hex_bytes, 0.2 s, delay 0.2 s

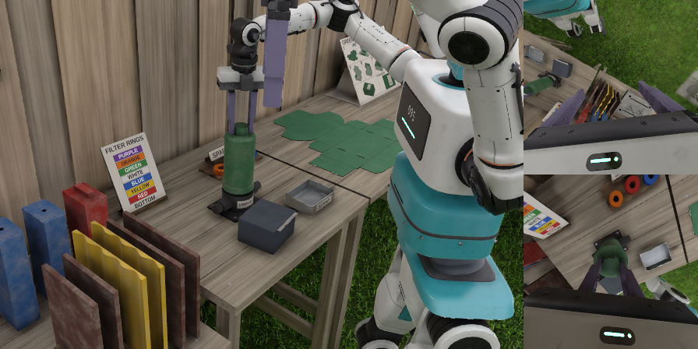R -21 571 1256, 0 100 0, 96 0 26, 41. L 30 249 722, 0 100 0, 0 0 -100, 128. Base. Camera 822, 3 49 87, 100 -6 0

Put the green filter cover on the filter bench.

8008007F28047FB25DC21800800800800800800000800800800
